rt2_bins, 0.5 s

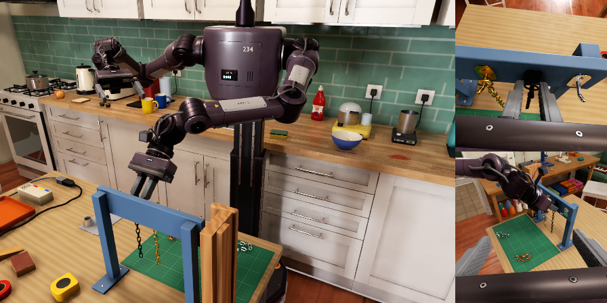R 423 -303 1298, 60 70 -39, 77 -64 3, 110. L 702 -113 1114, 72 -14 -68, -19 -98 1, 20. Camera 1257 273 1540, -88 -25 -41, -27 96 1

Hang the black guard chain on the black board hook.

0 128 128 128 128 128 128 0 128 128 128 128 128 128 158
